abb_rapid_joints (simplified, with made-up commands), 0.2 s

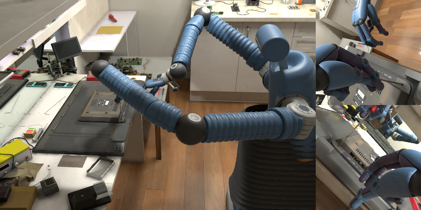R joints 141 31 -117 120 48 -63 98, 767 -15 86, 34 4 -94, 93 13 34, 35, tips 15 17 144, 24 66 142, 7 66 142, -8 32 70. L joints 121 31 -88 69 132 -84 -79, 894 118 170, 15 -8 -99, 44 90 -1, 0, tips 15 -49 143, 23 -36 139, 5 -46 143, -9 -36 58. Torso joints 118. Camera 534 1427 952, 10 -85 -52, -99 -10 -3
T_ROB_R: MoveAbsJ [141.1,31.2,-117.3,119.9,48.0,-63.0,97.6], v10, fine, tool0;
T_ROB_R: g_MoveTo 34.5;
T_ROB_R: Set_thumb [15.2,16.6,144.4];
T_ROB_R: Set_index [23.6,66.2,142.3];
T_ROB_R: Set_middle [6.7,66.0,141.7];
T_ROB_R: Set_ring [-8.4,31.6,70.0];
T_ROB_L: MoveAbsJ [121.4,31.0,-88.1,69.0,132.0,-84.3,-78.5], v10, fine, tool0;
T_ROB_L: g_MoveTo 0.0;
T_ROB_L: Set_thumb [14.7,-49.5,142.9];
T_ROB_L: Set_index [23.3,-35.7,139.4];
T_ROB_L: Set_middle [4.9,-45.6,142.5];
T_ROB_L: Set_ring [-8.8,-36.0,57.6];
Set_torso [117.8];

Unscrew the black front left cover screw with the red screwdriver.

T_ROB_R: MoveAbsJ [141.1,31.3,-117.3,119.9,48.0,-63.0,97.7], v10, fine, tool0;
T_ROB_R: Set_thumb [15.3,16.7,144.4];
T_ROB_R: Set_middle [6.6,65.6,141.9];
T_ROB_R: Set_ring [-8.3,31.4,69.8];
T_ROB_L: MoveAbsJ [125.2,36.2,-93.5,79.8,124.7,-67.2,-53.0], v300, fine, tool0;
T_ROB_L: Set_thumb [11.9,-74.3,134.3];
T_ROB_L: Set_index [17.8,-27.6,134.7];
T_ROB_L: Set_middle [4.1,-25.9,131.7];
T_ROB_L: Set_ring [-8.8,-35.8,58.2];
